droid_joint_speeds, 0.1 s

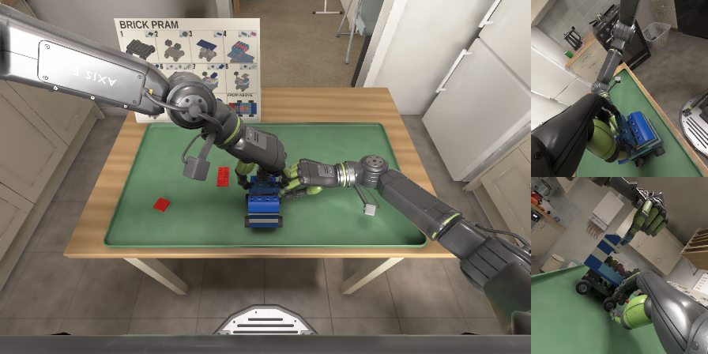R joints 33 34 -52 75 135 -62 -100, 433 -52 34, -2 70 -71, -3 71 70, 12, tips 15 33 125, 24 60 125, 6 60 125, -10 40 66, -21 39 59. L joints 118 26 -129 116 -55 23 151, 369 2 173, 0 0 -100, -1 100 0, 38, tips 15 -11 125, 15 -83 125, 6 -45 63, -10 -43 56, -22 -41 51. Torso joints 456. Base. Head 0 55. Camera 94 0 594, 57 0 -82, 0 -100 0

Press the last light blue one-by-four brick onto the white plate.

[0.00, 0.00, 0.00, 0.00, 0.00, 0.00, 0.00, 0.92, 0.000, 0.000, 0.000, 0.000, 0.000, 0.000, 0.000, 0.000, 0.000, 0.000, 0.000, 0.000, 0.000, 0.000, 0.000, 0.00, 0.01, -0.01, 0.01, -0.01, -0.01, -0.01, 0.76, 0.000, 0.000, 0.000, 0.000, 0.000, 0.000, 0.000, 0.000, 0.000, 0.000, 0.000, 0.000, 0.000, 0.000, 0.000, 0.000, 0.000, 0.000, 0.00, 0.00, 0.00]
